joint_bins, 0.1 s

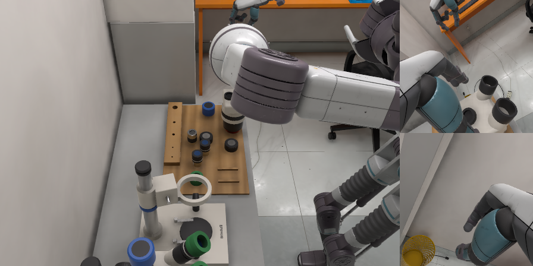R joints 125 121 -106 131 -118 48 -153, 441 -599 1053, 18 -3 -98, 97 -17 18, 15, tips 22 33 154, 23 83 155, 9 55 93. L joints 133 16 -114 116 102 -30 2, 487 -204 1067, 0 2 -100, 2 100 2, 111, tips 22 9 153, 33 -120 156, 9 -125 154. Torso joints 496. Base. Camera 618 868 1893, 0 -71 -70, -100 1 0

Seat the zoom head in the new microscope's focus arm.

128 128 129 128 128 128 128 32 128 128 128 128 128 128 128 128 128 128 128 125 128 126 131 131 238 128 128 128 128 128 128 128 128 128 128 128 128 128
